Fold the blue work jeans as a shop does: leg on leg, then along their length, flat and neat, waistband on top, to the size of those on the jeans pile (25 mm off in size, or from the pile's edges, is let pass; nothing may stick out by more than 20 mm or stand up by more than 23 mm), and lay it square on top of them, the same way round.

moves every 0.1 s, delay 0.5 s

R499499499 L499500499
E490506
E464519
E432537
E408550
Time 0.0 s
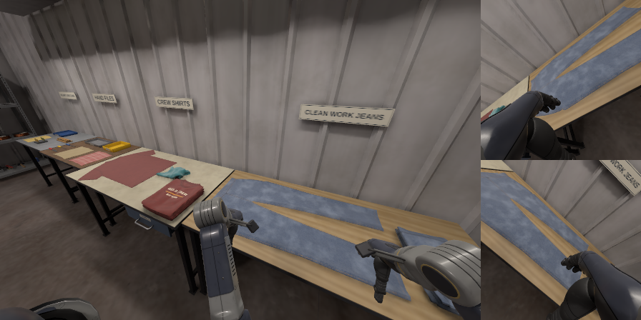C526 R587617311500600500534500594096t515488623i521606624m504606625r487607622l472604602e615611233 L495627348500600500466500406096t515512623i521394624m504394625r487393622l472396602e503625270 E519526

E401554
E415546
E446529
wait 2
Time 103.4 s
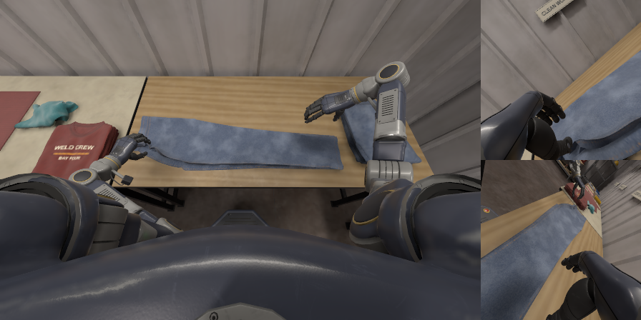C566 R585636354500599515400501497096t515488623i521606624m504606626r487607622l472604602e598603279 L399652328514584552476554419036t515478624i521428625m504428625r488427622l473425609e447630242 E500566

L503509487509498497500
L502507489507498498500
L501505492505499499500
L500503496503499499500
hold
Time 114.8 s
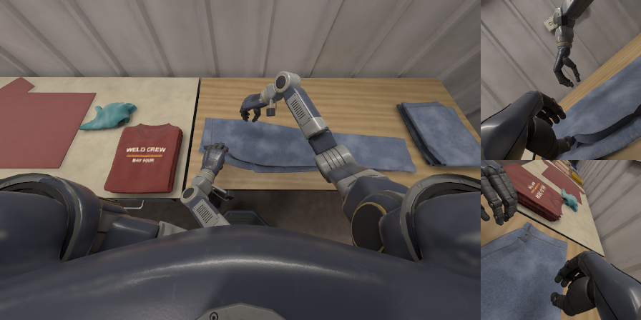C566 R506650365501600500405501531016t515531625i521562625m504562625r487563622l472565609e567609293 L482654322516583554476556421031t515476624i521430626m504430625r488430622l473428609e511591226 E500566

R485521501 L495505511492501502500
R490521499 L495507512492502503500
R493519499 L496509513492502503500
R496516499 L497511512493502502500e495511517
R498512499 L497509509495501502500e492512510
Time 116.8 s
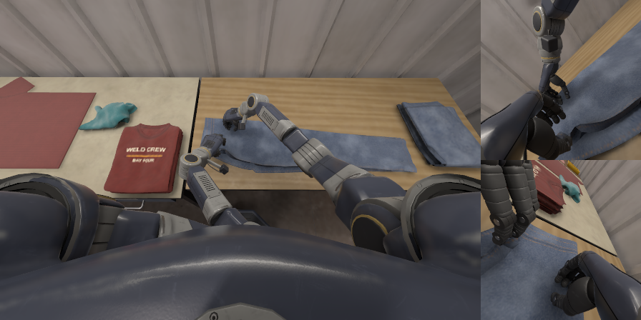C566 R489672369500600500407500536016t515531625i521562625m504562625r487563622l472565609e553608297 L478661334510596528467530410031t515476624i521430626m504430625r488430622l473428609e505602237 E500566

R500502499501501499500
R500503499t500501500
R500504499500500500500
R500499499500500500500
Rt500501499i501500500
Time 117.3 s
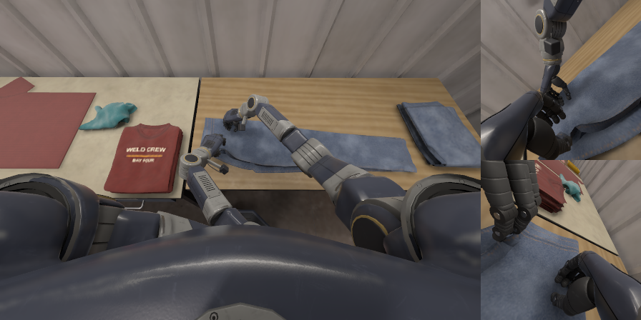C566 R490674369500600500407500536016t515531625i521562625m504562625r487563622l472565609e553608297 L478661334510595528467530410031t515476624i521430626m504430625r488430622l473428609e505602237 E500566

hold
hold
hold
hold
Ri499500500
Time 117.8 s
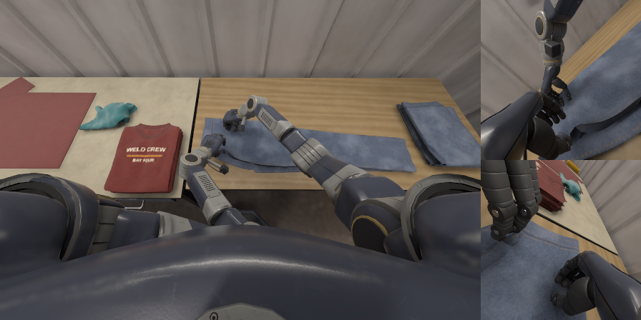C566 R489674369500600501407500537016t515531625i521562625m504562625r487563622l472565609e553609297 L478661334510595528467530410031t515476624i521430626m504430625r488430622l473428609e505603238 E500566

R500501499
R500503499
hold
R500503498
Rt500501501i500501501
R500504499
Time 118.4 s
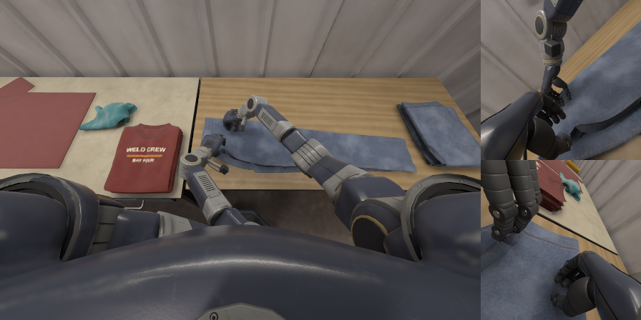C566 R490675369500600501407500537016t515531624i521562625m504562625r487563622l472565609e553609296 L478661334510595528467530410031t515476624i521430626m504430625r488430622l473428609e505602237 E500566

hold
hold
Rt499502499
Ri501502500
hold
hold
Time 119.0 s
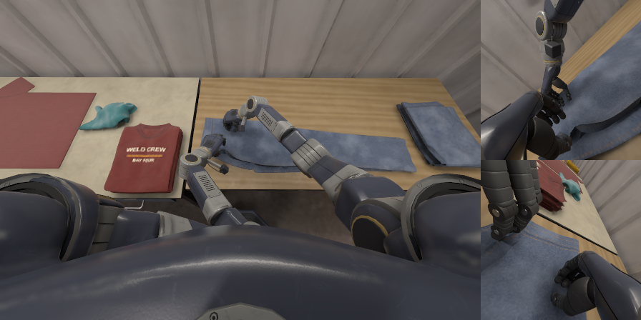C566 R489675369500600501407500537015t515531625i521561626m504562625r487562622l472565609e552608297 L478661334510595528467530410031t515476624i521430626m504430625r488430622l473428609e505603238 E500566

Ri500502500
Ri500503501
Rm500501500
hold
Lt500498500i500503500m500502500r500503500l500502500
L500501501t501497500i500502500m500501500r500504500l500504500
L500502502499499500500t501488497i500506498m500503499
Rm500501501 L500503502t500499500i500501500m500501500
L501503503499499500500t500493498i500505499m500502499
L501503504499499501500t500504502i500500501m500502501
L500504503499499501500t500496499i500502499m500501500
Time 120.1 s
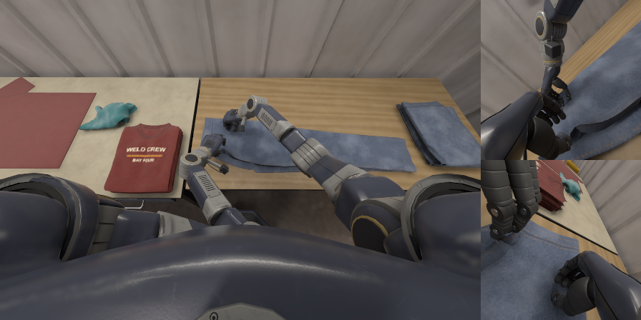C566 R489675370500600501407500537015t515532624i521562625m504562625r487562622l472565609e552608297 L478662334510596528467529410027t515473624i521432625m504431625r488433622l473430609e505603238 E500566

L500504503499498500500t500504501i500498501m500501501
L501504503499498500500e498503501
Ri500503501 L501504503e496505499
L500504503499499500500e496504500
L500505503e497503501
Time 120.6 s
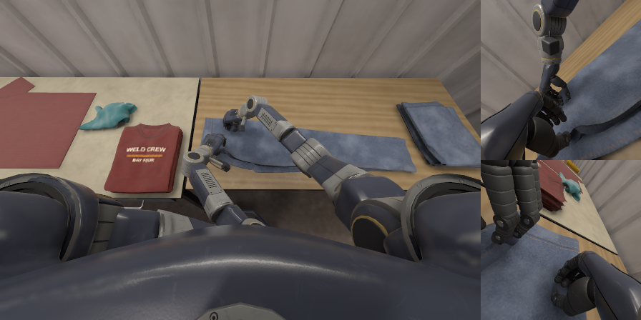C566 R489675369500600501407500537015t515532624i521562625m504562625r487562622l472565609e552608297 L478663336509596526468527409019t515469624i521436625m504434625r488434622l473431609e505602240 E500566

L500505502e497503500
L500504502499500501500e498503501
Rt500501500 L500505501e498502501
Ri499504500 L500506501e498502501
L500505501e498502501
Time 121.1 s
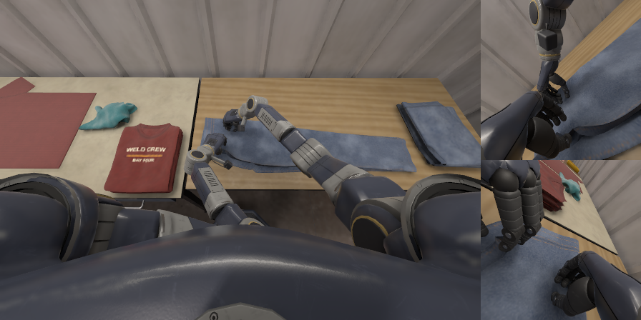C566 R489675369500600501407500537015t515532624i521562626m504562625r487562622l472565609e552608297 L479666338508597524471525408023t515472624i521434626m504434626r488434622l473431609e504604240 E500566

L499505501e499503501
Ri500503501 L500505501e498503501
L500505501e498502501
Ri501502501 L500505500e498502501
L499506500e498502501
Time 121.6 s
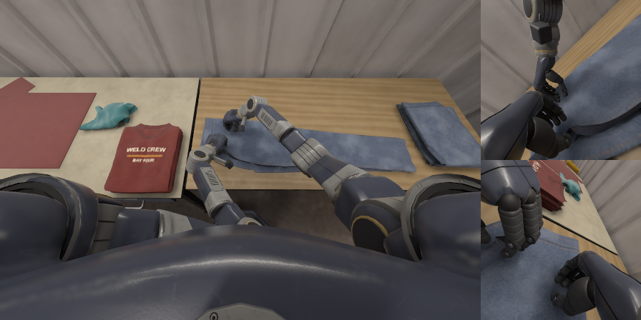C566 R489675369500600501407500537016t515532624i520563625m504562625r487562622l472565609e552608297 L479669339507597523471524408023t515472624i521434626m504434626r488434622l473431609e503605240 E500566

L500505500
Rt499500501 L499504500
hold
Rt499500500
Ri500502501
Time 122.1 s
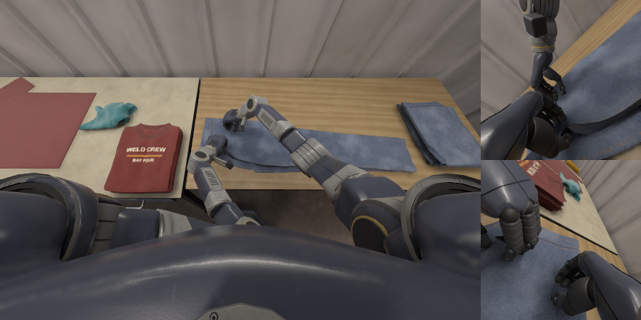C566 R489675370500600501407500537016t515532624i521563625m504562625r487562622l472565609e552608297 L479672339507597523470524408023t515472624i521434626m504434626r488434622l473431609e502607241 E500566

hold
Lt500498501i500504500m500503500r500503500l500503500
Rt499499500 L500500499t500496501i500506500m500506500r500505500l500505500
Lt500495500i500507500r500505500l500505500
Lt500493500i500507500m500506500r500505500l500505500
Lt500494500i500507500m500506500r500505500l500505500
Ri501502500 Lt500494500i500507500m500506500r500506500l500506500
Lt500494499i500507499m500506499r500506500l500506500
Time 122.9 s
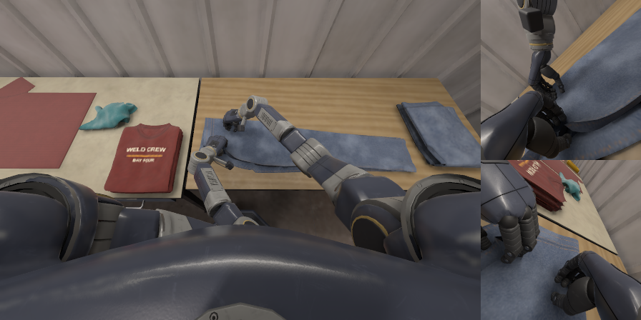C566 R489675370500600501407500537015t515532625i521562626m504562625r487562622l472565609e552608297 L479673339507597523470524408018t515470625i521437626m504437626r488436622l473434609e501607241 E500566

Lt500493499i500508498m500506499r500506500l500506500
Lt500492499m500506499r500506500l500506500
Rt500499500m500502501 Lt500496499m500506500r500506500l500506500
Ri500501501 Lt500492498m500502499
Lt501484495i499509497m500504497
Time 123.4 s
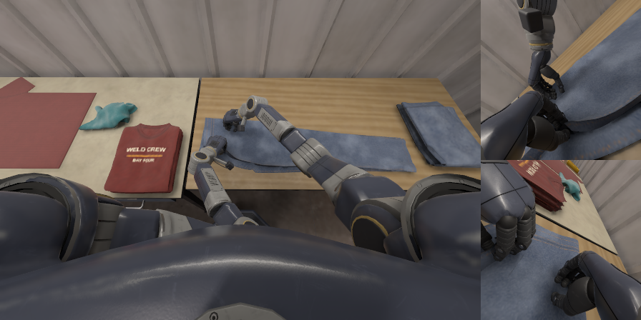C566 R489675370500600501407500537016t515532624i521562625m504562625r487562622l472565609e552608297 L479673339507597523470524408002t515463625i521446627m504446626r488444622l473442610e501607241 E500566

Lt502477492i498512495m500505496
Lt502476491i498513495
hold
Ri500502500
Rm499502500
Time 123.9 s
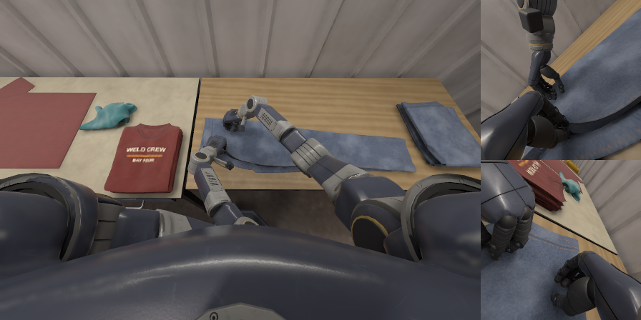C566 R489675370500600501407500537016t515531624i521562625m504562625r487562622l472565609e552608297 L479673339507597523470524408000t515464626i522449626m504449626r487452622l473450610e501607241 E500566

hold
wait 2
Rm500501501
hold
Rm501501501
Ri500501501
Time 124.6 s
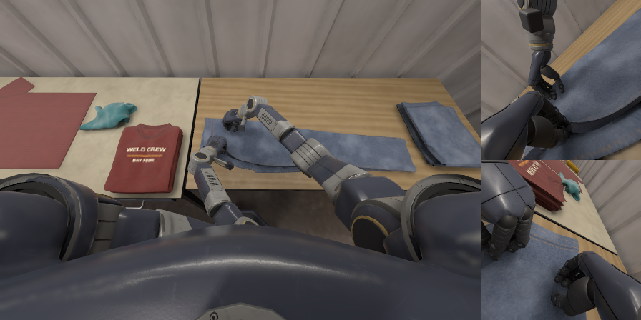C566 R489675370500600501407500537016t515531624i521562626m504562625r487562622l472565609e552608297 L479673339507597523470524408000t515462626i522449626m503448626r488452622l473451610e501607241 E500566

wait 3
L500500499501500499500
L499499497502500499500
L498499494503500499500
L498499493504499499500
Ri500502500 L498499494504499499500
Rt500500501m499501501 L498499494504500499500
L498498494503500499500
L498498493503500499500
Rt501500500 L498499493504500498500
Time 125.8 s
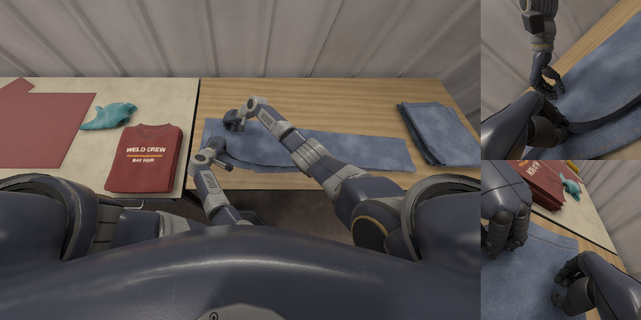C566 R489675370500600501407500537016t515531624i521562626m504562625r487562622l472565609e552608297 L479673338509596527471528408000t515462626i522449626m503448626r488452622l473451610e500608237 E500566

L497499494504500499500
Ri499502500 L497499494503500499500
Rt501499500 L498499495
Rm501500500
Ri500501501 L500500498500500500500
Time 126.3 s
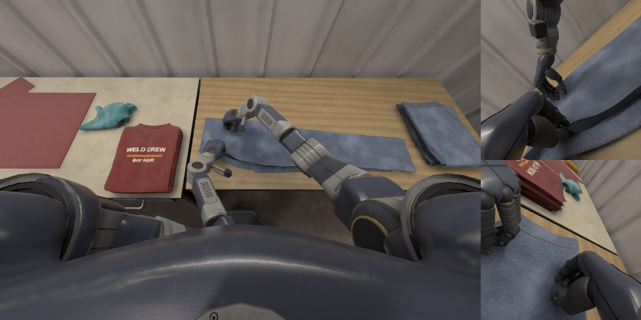C566 R489675369500600501407500537016t514532625i521562625m503562626r487562622l472565609e552608297 L478672335511594534472535411000t515462626i522449626m503448626r488452622l473451610e497610231 E500566

Rt501499500
hold
hold
Ri501501500 L499500497501500500500
L498500496
